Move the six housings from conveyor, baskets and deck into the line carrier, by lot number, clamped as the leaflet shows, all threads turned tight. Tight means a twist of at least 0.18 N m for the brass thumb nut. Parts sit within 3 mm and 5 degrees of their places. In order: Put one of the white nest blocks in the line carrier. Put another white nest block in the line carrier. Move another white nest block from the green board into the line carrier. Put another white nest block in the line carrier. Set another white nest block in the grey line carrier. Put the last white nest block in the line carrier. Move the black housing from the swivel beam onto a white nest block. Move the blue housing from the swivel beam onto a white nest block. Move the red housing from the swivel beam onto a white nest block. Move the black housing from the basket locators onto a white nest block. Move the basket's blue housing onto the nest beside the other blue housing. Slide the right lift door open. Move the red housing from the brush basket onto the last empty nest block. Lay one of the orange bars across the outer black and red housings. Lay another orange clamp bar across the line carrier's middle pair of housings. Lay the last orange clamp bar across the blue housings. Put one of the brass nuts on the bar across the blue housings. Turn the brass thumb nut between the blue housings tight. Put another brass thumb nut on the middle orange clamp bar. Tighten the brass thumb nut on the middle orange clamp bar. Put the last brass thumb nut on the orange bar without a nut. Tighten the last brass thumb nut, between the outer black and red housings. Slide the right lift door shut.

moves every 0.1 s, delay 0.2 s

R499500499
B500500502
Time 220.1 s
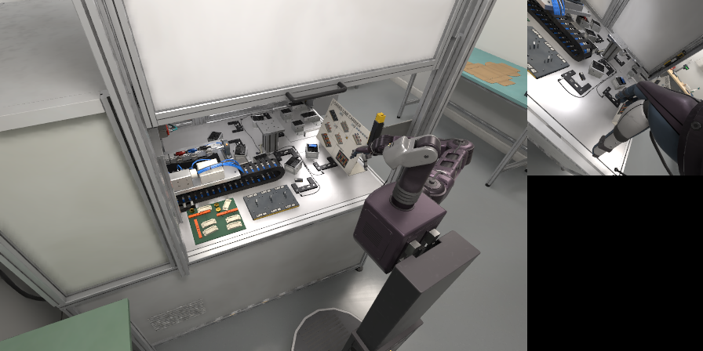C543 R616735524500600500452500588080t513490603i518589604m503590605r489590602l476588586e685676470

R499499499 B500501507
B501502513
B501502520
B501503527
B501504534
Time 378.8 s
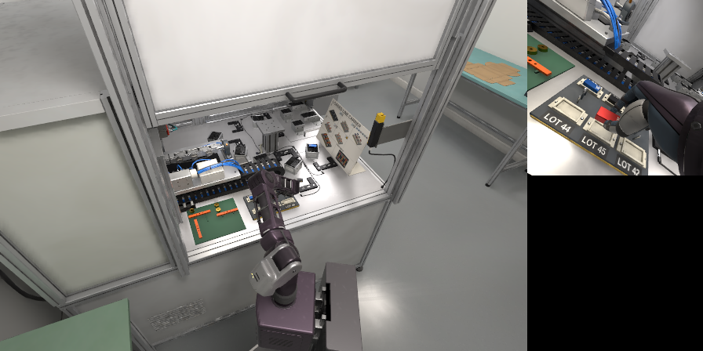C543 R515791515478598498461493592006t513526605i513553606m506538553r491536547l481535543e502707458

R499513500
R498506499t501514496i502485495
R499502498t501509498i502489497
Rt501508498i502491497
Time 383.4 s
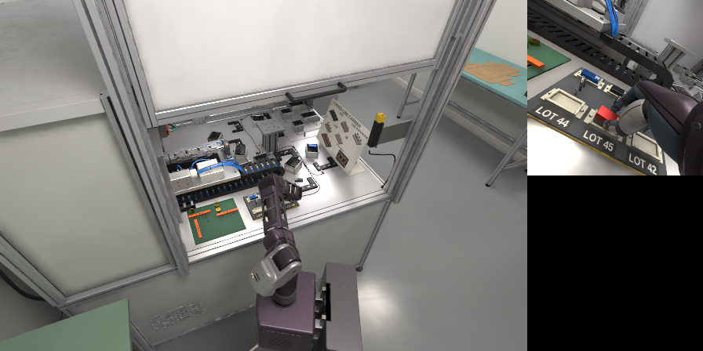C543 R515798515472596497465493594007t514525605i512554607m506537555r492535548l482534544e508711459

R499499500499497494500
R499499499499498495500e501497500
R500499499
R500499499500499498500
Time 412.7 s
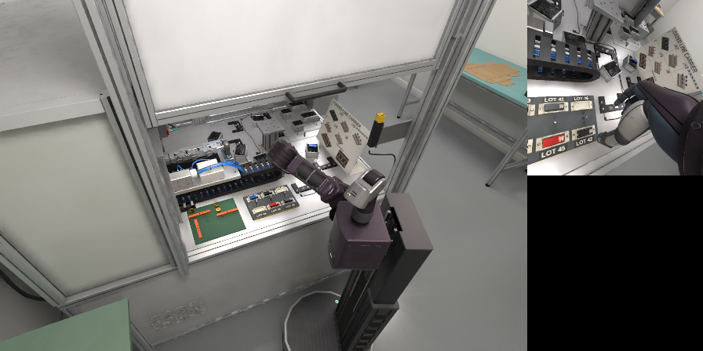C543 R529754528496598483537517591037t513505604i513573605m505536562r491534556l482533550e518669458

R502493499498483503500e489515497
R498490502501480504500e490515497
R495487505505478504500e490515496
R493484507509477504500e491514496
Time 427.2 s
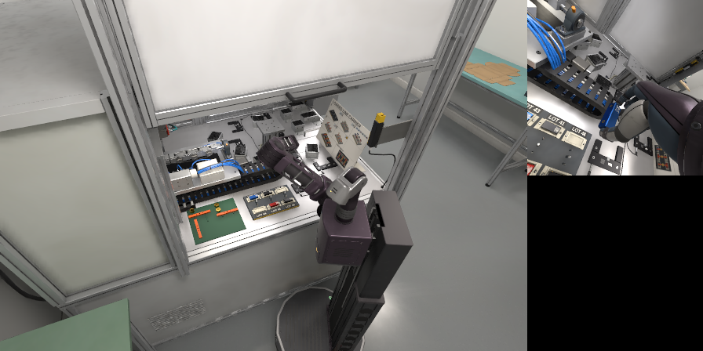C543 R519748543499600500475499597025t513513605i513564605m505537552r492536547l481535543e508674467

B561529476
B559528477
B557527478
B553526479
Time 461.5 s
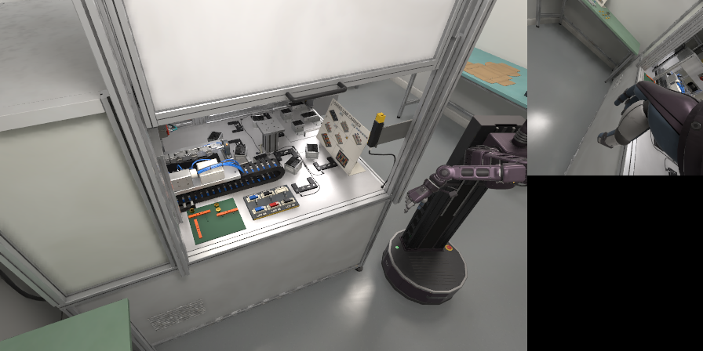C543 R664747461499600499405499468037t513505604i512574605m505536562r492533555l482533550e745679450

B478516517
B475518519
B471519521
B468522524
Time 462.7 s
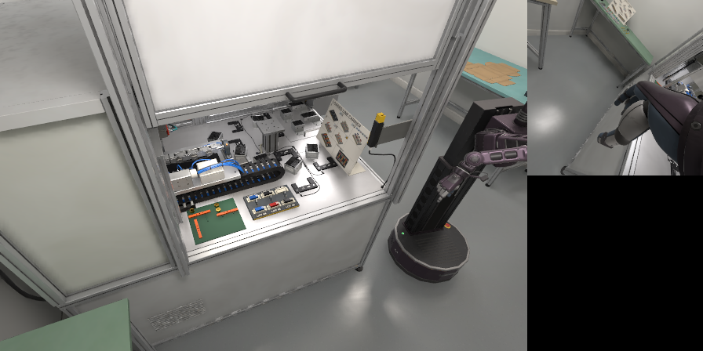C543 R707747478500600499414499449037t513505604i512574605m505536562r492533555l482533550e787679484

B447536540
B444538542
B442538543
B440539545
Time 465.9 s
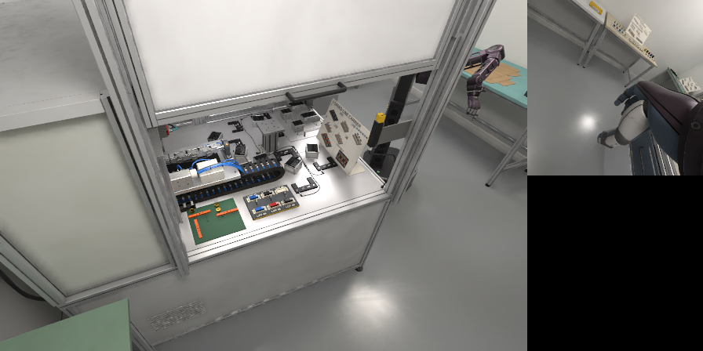C543 R819747648501600499495499400037t513505604i512574605m505536562r492533555l482533550e859679720

B484511513
B488509510
B491506507
B494504504
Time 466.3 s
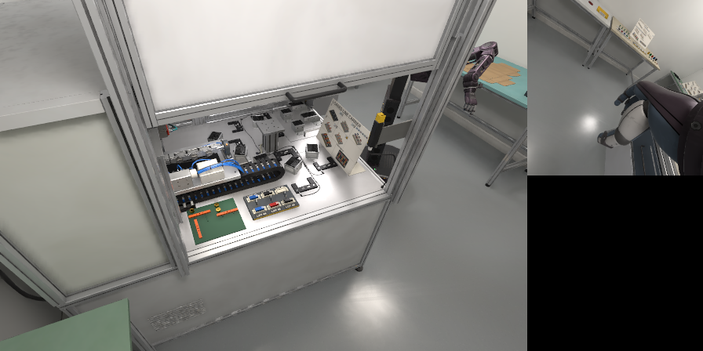C543 R820747657501600499499499400037t513505604i512574605m505536562r492533555l482533550e857679728

hold
hold
hold
hold
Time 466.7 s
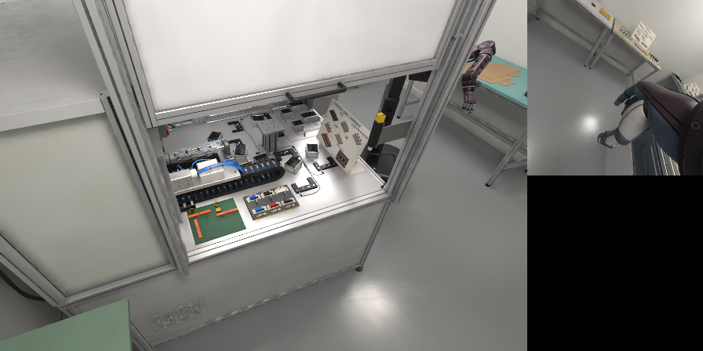C543 R820747660501600499500499400037t513505604i512574605m505536562r492533555l482533550e856679732

B499502501
B498505503
B497509506
B496513508
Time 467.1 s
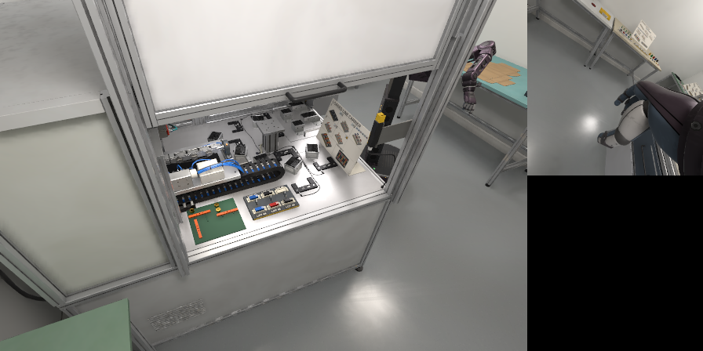C543 R820747660501600499501499400037t513505604i512574605m505536562r492533555l482533550e856679732

B494517510
B493521512
B491525515
B490528517
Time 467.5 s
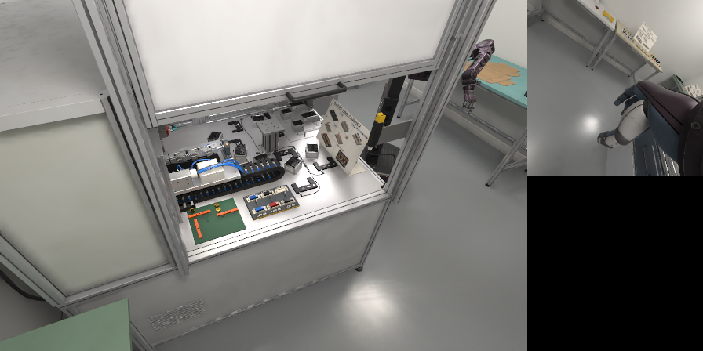C543 R824747668501600499503499400037t513505604i512574605m505536562r492533555l482533550e858679743

B489532520
B488535522
B486538523
B485541525
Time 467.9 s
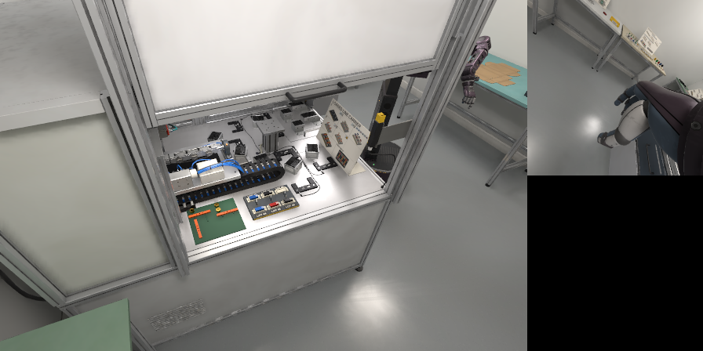C543 R831747684501600499509499400037t513505604i512574605m505536562r492533555l482533550e861679762

B484545527
B483548529
B482550531
B480553533
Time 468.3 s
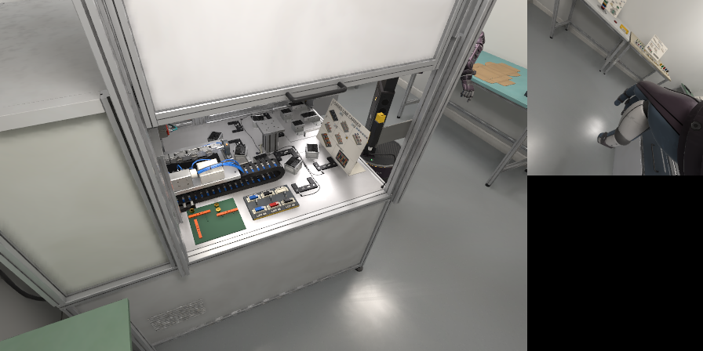C543 R840747707501600499517499401037t513505604i512574605m505536562r492533555l482533550e864679788

B479555534
B479558535
B478560537
B477562538
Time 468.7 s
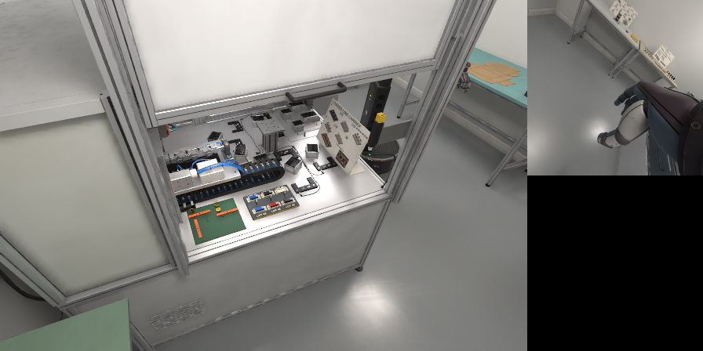C543 R848747737501600499527499404037t513505604i512574605m505536562r492533555l482533550e863679821

B477563538
B476565539
B475566541
B474568542
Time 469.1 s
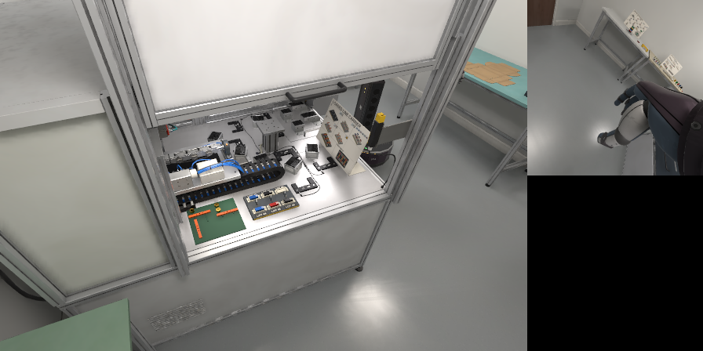C543 R854747774501600499538499407037t513505604i512574605m505536562r492533555l482533550e859679859

B474568542
B474569542
B473571543
B473571543
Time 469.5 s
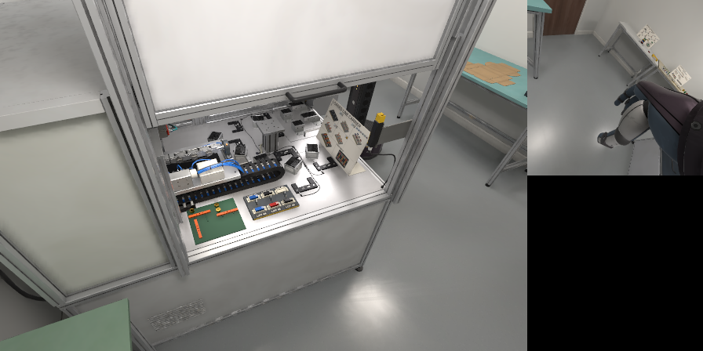C543 R855747809501600499548499412037t513505604i512574605m505536562r492533555l482533550e852679889

B474569543
B474569543
B474570543
B474569542
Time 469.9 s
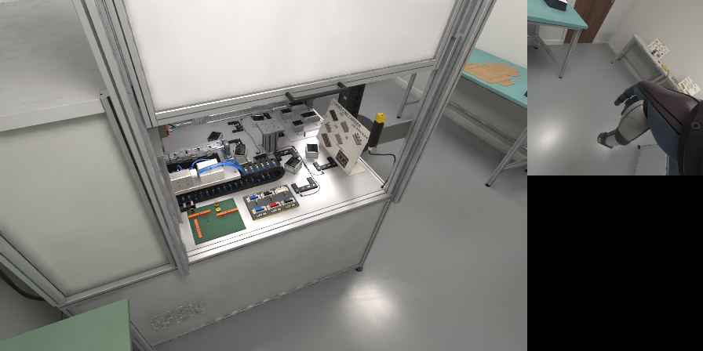C543 R850747855502600500560499420037t513505604i512574605m505536562r492533555l482533550e834679939

B474569542
B475567542
B475567542
B475566540
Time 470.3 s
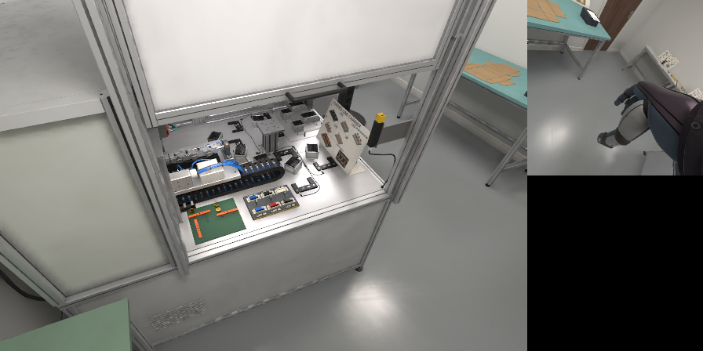C543 R841747895502600500570499429037t513505604i512574605m505536562r492533555l482533550e814679975

B476563538
B477562538
B478559537
B479558535
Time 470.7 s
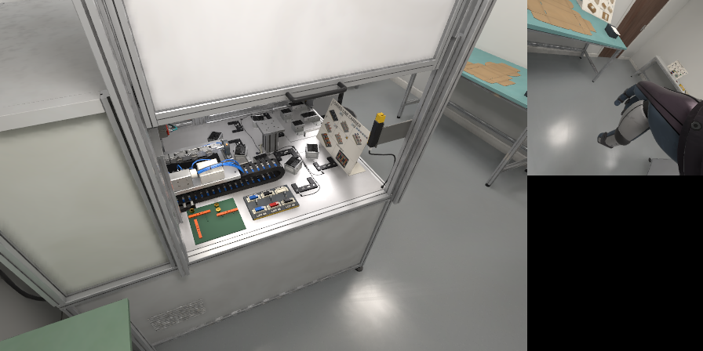C543 R827747930501600500578499438037t513505604i512574605m505536562r492533555l482533550e791679999

B480556534
B480553533
B481551531
B483547528
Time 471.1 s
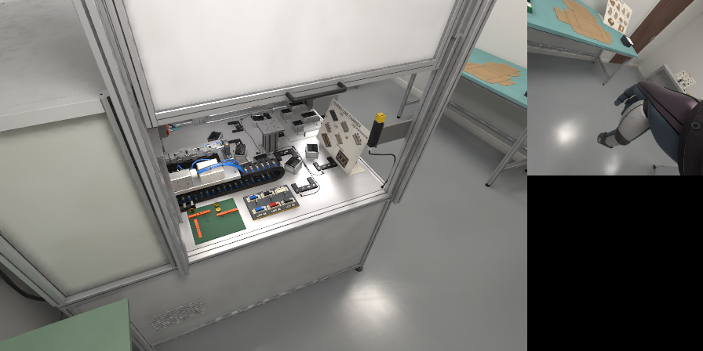C543 R814747956501600500584499445037t513505604i512574605m505536562r492533555l482533550e774679999

B484544527
B485541525
B487538523
B488535521
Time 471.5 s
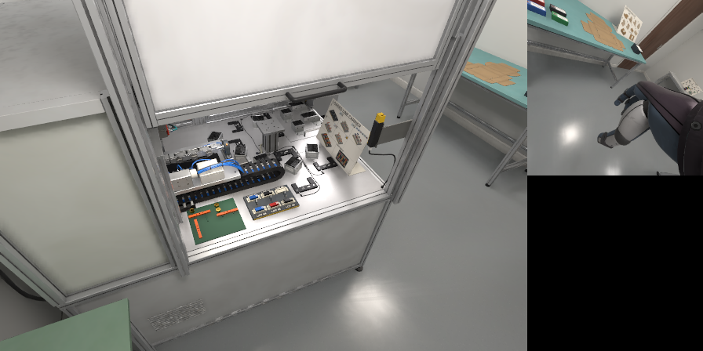C543 R797747983501600500589499454037t513505604i512574605m505536562r492533555l482533550e748679999

B489531519
B490528517
B491524515
B493520512
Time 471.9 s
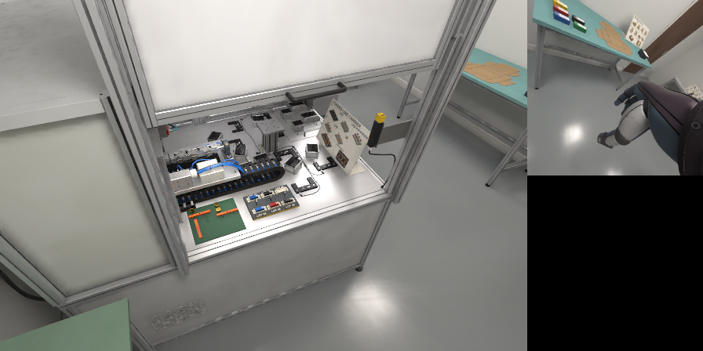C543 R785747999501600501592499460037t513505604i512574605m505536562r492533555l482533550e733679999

B495517510
B496513508
B497509506
B498505503
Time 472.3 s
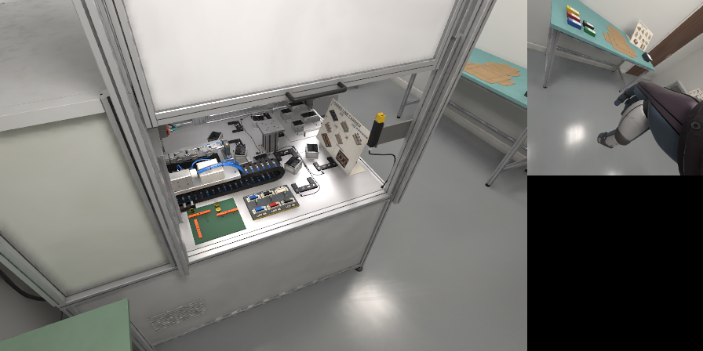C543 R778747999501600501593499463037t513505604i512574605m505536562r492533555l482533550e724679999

hold
B497502500
B493504500
B490506500
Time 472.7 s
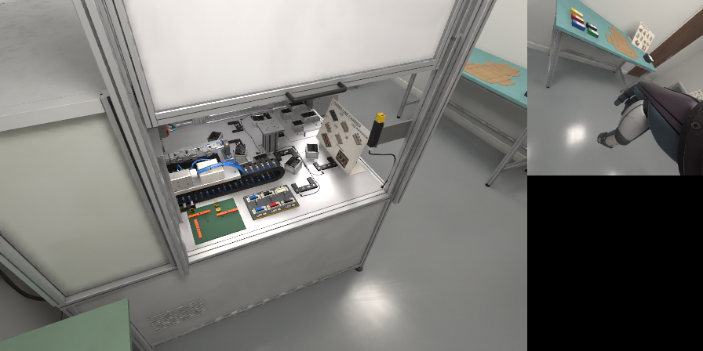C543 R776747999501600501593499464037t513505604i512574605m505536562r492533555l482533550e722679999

B486509499
B482511499
B478514499
B475516499
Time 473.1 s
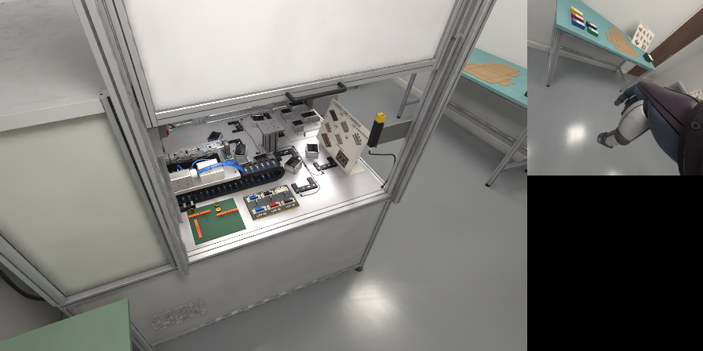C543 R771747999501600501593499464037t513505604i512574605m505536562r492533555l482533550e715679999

B472518499
B469520499
B465522498
B461524498
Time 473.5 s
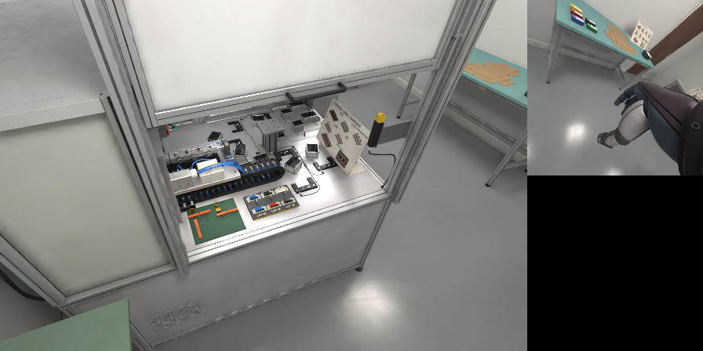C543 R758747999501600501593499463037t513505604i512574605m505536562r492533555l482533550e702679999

B459526498
B457528498
B454529498
B451530498
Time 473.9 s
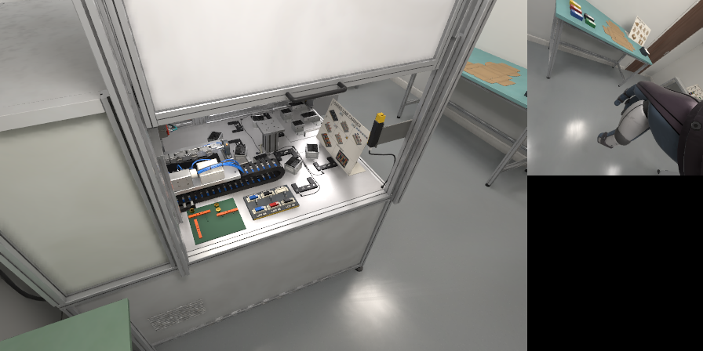C543 R741747996501600501593499463037t513505604i512574605m505536562r492533555l482533550e687679999

B449532498
B446534498
B445535498
B443536498
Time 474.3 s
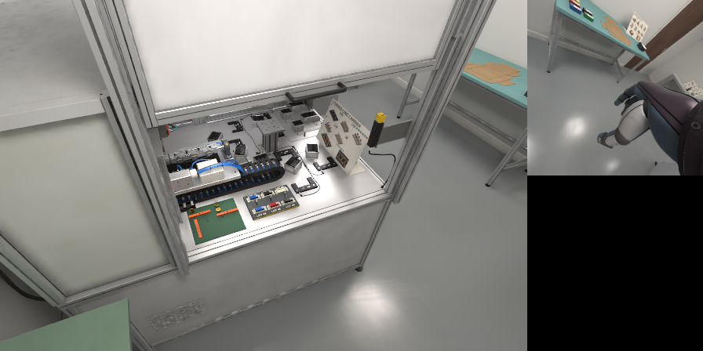C543 R713747987501600501593499462037t513505604i512574605m505536562r492533555l482533550e657679999

B442537498
B440538498
B439539497
B439539497
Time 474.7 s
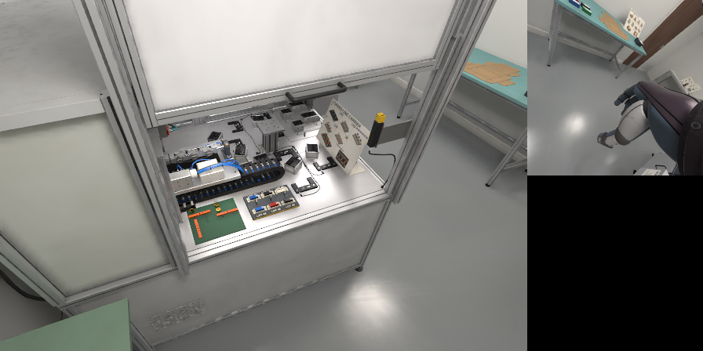C543 R684747978501600501592499462037t513505604i512574605m505536562r492533555l482533550e627679999

B436540497
B437540498
B437540498
B436540497
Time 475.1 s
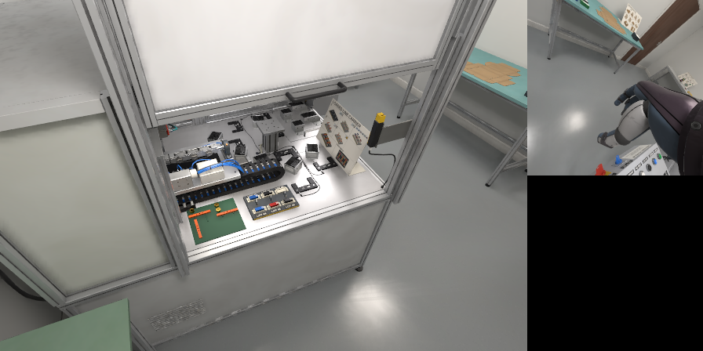C543 R657747969501600501592499461037t513505604i512574605m505536562r492533555l482533550e605679999

B437540497
B437540497
B438540498
B440538498
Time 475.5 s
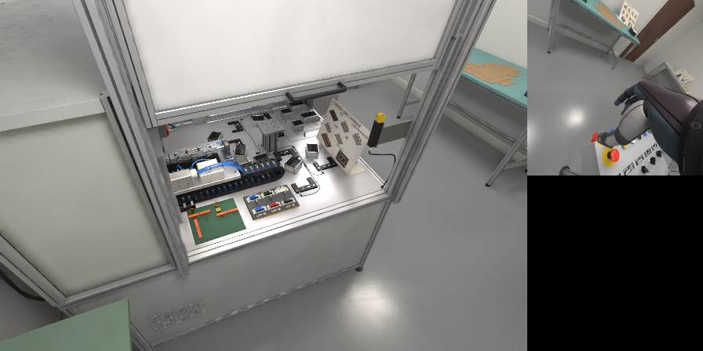C543 R625747959501600501592499460037t513505604i512574605m505536562r492533555l482533550e573679999

B440538497
B441537497
B443536498
B446534498
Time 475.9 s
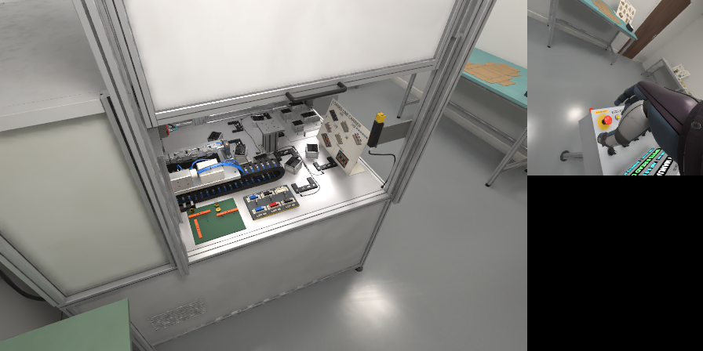C543 R590747948501600501591499459037t513505604i512574605m505536562r492533555l482533550e535679999

B448533498
B450532498
B451531498
B454529498
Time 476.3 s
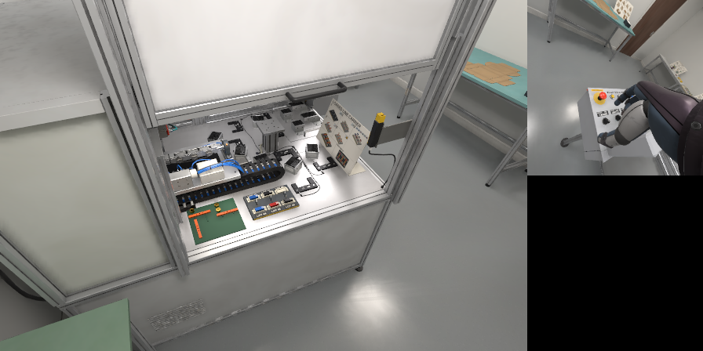C543 R563747940501600501591499459037t513505604i512574605m505536562r492533555l482533550e509679999

B457527498
B460525498
B463523499
B467521499
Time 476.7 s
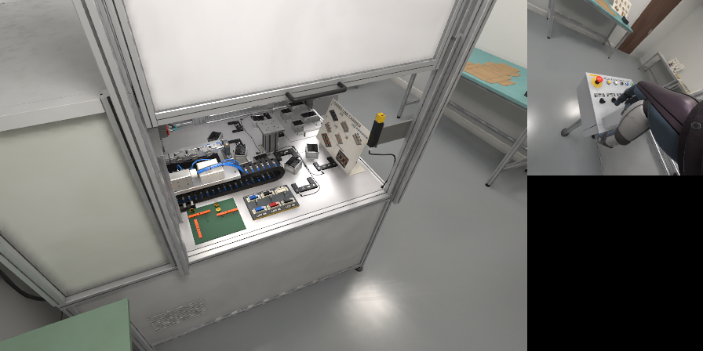C543 R542747934502600501591499458037t513505604i512574605m505536562r492533555l482533550e492679997

B470519499
B473517499
B476515499
B480513499
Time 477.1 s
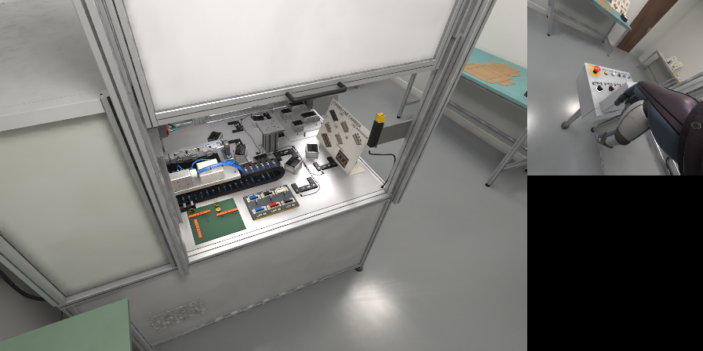C543 R525747929502600501591499458037t513505604i512574605m505536562r492533555l482533550e475679992

B484511499
B488508499
B491505500
B495503500
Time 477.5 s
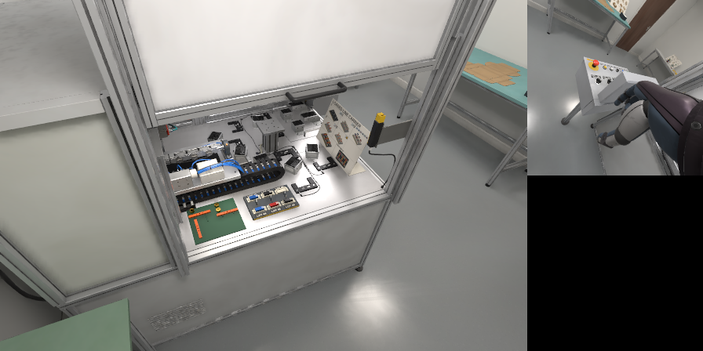C543 R513747926502600501591499458037t513505604i512574605m505536562r492533555l482533550e463679989

hold
hold
hold
R499503501e500504500
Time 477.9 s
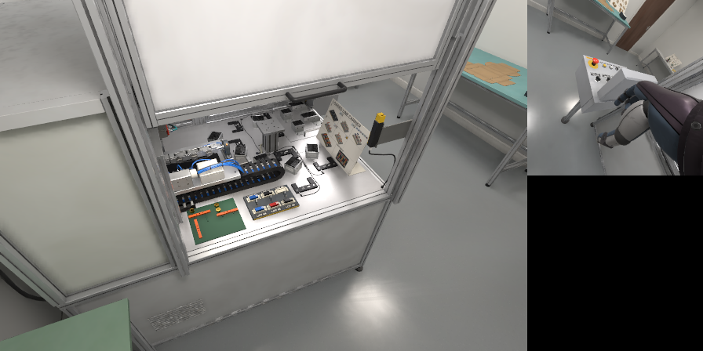C543 R511747926501600501591499458037t513505604i512574605m505536562r492533555l482533550e462679989

R498510500e500511500
R498515500e500516499
R499515500e500516499
R499508500
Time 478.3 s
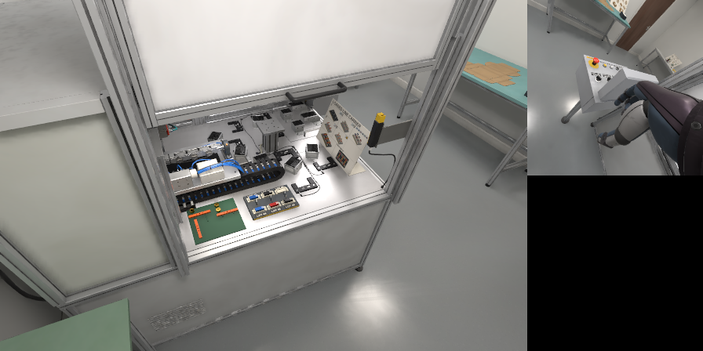C543 R512750926501600501591499458037t513505604i512574605m505536562r492533555l482533550e462683989

R499502501
hold
hold
hold
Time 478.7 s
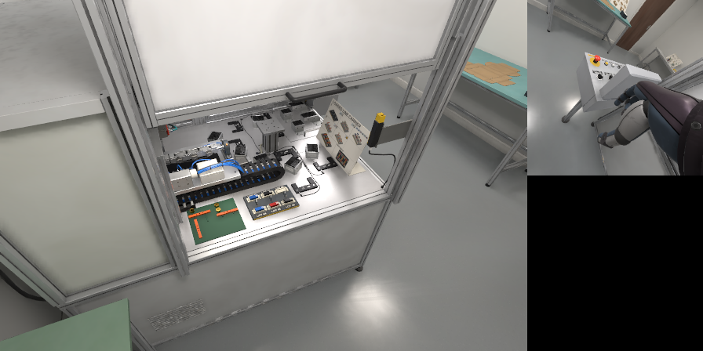C543 R512753926501600501591499458037t513505604i512574605m505536562r492533555l482533550e462685989

B500500498
B501497491
B502493480
B503489468
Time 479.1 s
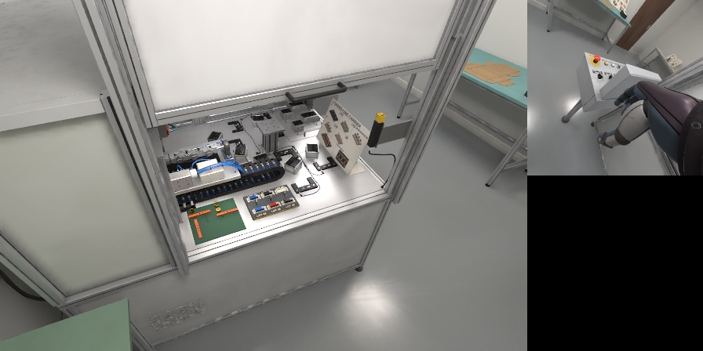C543 R511753924502600500590499457037t513505604i512574605m505536562r492533555l482533550e462685988

B505486457
B506482447
B506479438
B507477432
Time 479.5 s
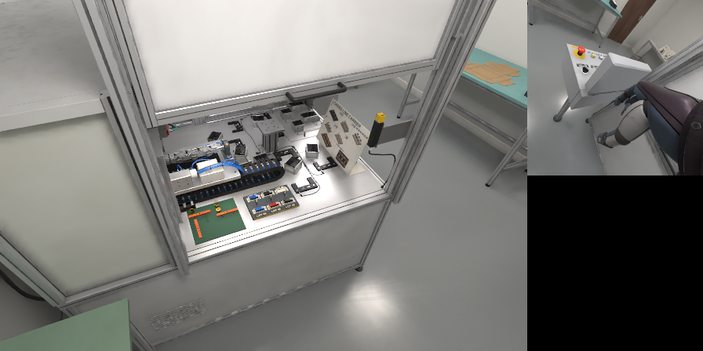C543 R512753904501600500584499446037t513505604i512574605m505536562r492533555l482533550e471685973

B507476428
B507475425
B508474423
B508475425
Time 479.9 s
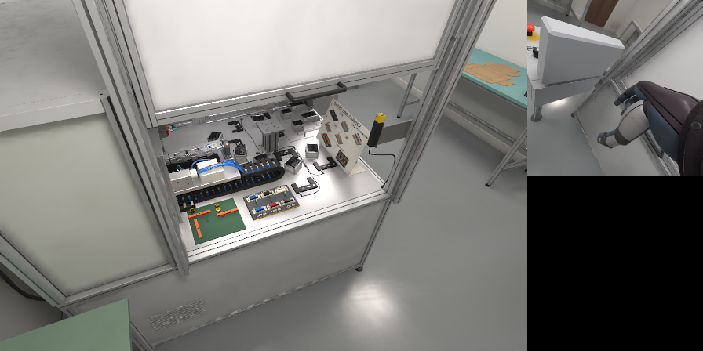C543 R507753874501600500572499431037t513505604i512574605m505536562r492533555l482533550e479685953

B507476427
B506477432
B506480440
B506483449
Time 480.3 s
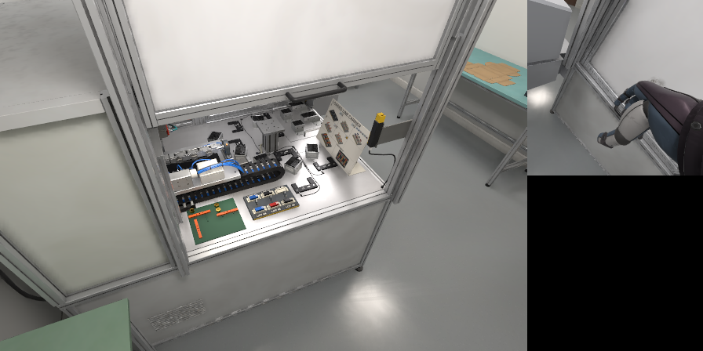C543 R494753840501600500555499416037t513505604i512574605m505536562r492533555l482533550e484685923

B505486458
B503489469
B502494481
B501497492
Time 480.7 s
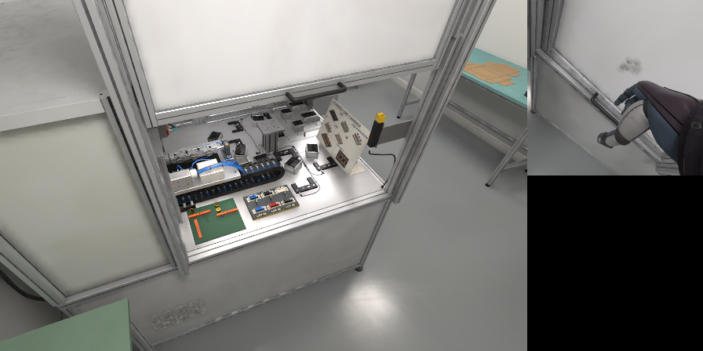C543 R481753820501600500542499409037t513505604i512574605m505536562r492533555l482533550e484685902

hold
hold
hold
hold
